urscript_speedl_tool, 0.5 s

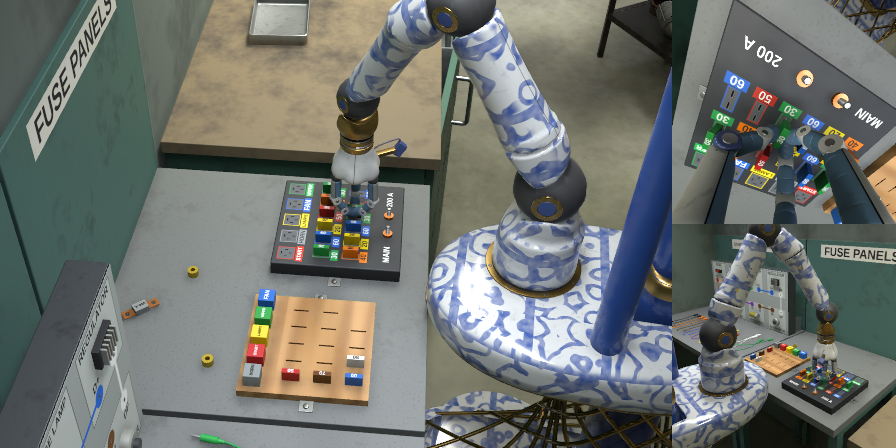R 47 1155 1305, 0 100 0, -9 0 -100, 2, tips 0 -13 145, 5 5 144, -4 5 145. Base. Camera 1212, 1 68 74, 100 -1 0

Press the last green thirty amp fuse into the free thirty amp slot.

speedl(in_tool([0.001, -0.001, 0.036, 0.00, 0.00, 0.00]), a=5)
rq_move(173)
set_thumb([0.000, 0.000, 0.000])
set_index([0.000, 0.000, 0.000])
set_middle([0.000, 0.000, 0.000])
set_base([0.000, 0.000, 0.000])
